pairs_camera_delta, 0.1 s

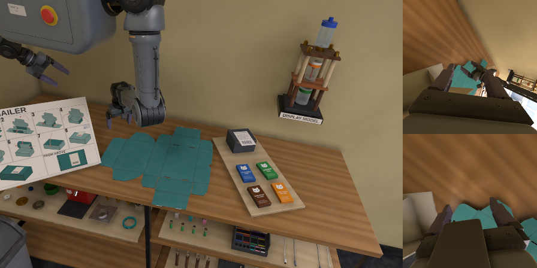R -408 -53 1306, -24 67 70, 79 -27 54, 90. L -623 -250 1165, 55 40 73, 75 -63 -21, 70. Base. Camera 836, 10 -82 -57

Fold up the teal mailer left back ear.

R: position x=+0 y=-1 z=+1 rotation rx=+0.1 ry=+0.0 rz=+0.0 | L: position x=-8 y=+14 z=-28 rotation rx=+3.2 ry=+9.3 rz=+7.4 | base forward=+0 left=+0 turn_left=+0.0
